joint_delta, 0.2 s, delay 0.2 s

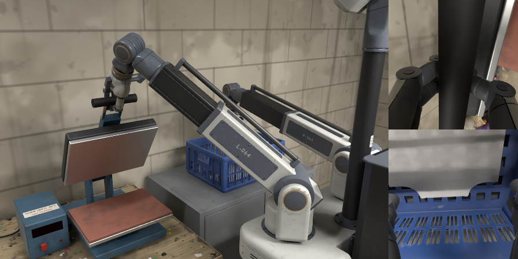R joints 0 103 228 0 -103 -90, 683 -169 1081, 0 0 -100, 0 100 0, 126, tips 0 -75 146, 12 74 147, -12 74 147. L joints 45 130 154 28 -98 -33, 518 483 1364, 65 0 -76, -76 -1 -65, 0, tips 0 3 144, 12 1 145, -12 -1 144. Torso joints 673. Camera -481 876 1595, 78 -56 -28, -58 -81 -1

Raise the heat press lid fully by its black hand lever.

L495500505500506503500t500475482i500520488m500516490
